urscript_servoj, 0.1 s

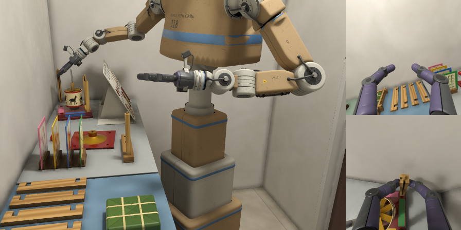R joints -11 59 21 64 -38 -6 144, 398 -723 995, 73 -21 -65, -27 -96 0, 11, tips 0 -13 145, 0 14 146. L joints -23 36 -10 128 2 0 103, 405 224 1155, 89 -45 8, -42 -88 -25, 36, tips 0 26 145, 0 -26 147. Torso joints 656. Base. Camera 831 999 1341, -54 -78 -32, -83 56 2
servoj([-0.1914, 1.0348, 0.3745, 1.1177, -0.6561, -0.0968, 2.5093]) # right
rq_move(233) # right
set_thumb([0.000, -0.013, 0.145]) # right
set_index([0.000, 0.014, 0.146]) # right
servoj([-0.4094, 0.6249, -0.1816, 2.2395, 0.0338, -0.0082, 1.7942]) # left
rq_move(182) # left
set_thumb([0.000, 0.026, 0.145]) # left
set_index([0.000, -0.026, 0.147]) # left
set_torso([0.656])
set_base([0.000, 0.000, 0.0000])

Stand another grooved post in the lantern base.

servoj([-0.1703, 1.0221, 0.3492, 1.0892, -0.6388, -0.0877, 2.4875]) # right
rq_move(255) # right
set_thumb([0.000, 0.014, 0.130]) # right
set_index([0.000, -0.027, 0.117]) # right
set_base([0.000, 0.000, 0.0006])
